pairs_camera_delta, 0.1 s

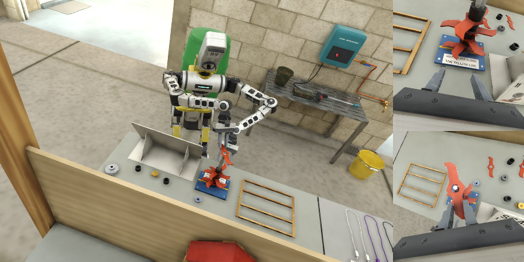R 139 73 1268, -3 97 23, -96 4 -29, 22. L 162 189 1471, -36 93 -9, -93 -35 13, 60. Base. Camera 1169, 18 -73 -66

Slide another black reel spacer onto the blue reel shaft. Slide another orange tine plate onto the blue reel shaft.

R: position x=-5 y=+22 z=+18 rotation rx=-0.1 ry=+0.0 rz=+0.0 grip=-22 | L: position x=+0 y=+0 z=+0 | base forward=+0 left=+0 turn_left=+0.0
